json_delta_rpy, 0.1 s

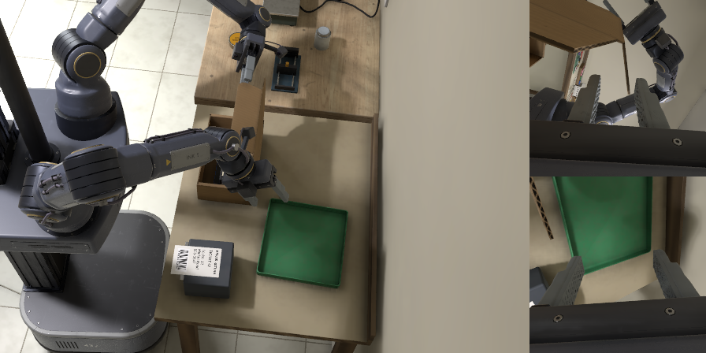R 547 -157 202, 51 -6 -86, 85 -12 51, 72. L 484 172 228, -9 -100 0, 24 -2 97, 35. Base. Camera 484 -950 1530, 3 54 -84, 100 1 5

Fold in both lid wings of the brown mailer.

{"right": {"position": {"x": 0.1, "y": 0.4, "z": 0.0}}, "left": {"position": {"x": 6.3, "y": 11.9, "z": -1.1}, "rotation": {"roll": 3.1, "pitch": 1.7, "yaw": 4.5}, "grip": 0.65}}
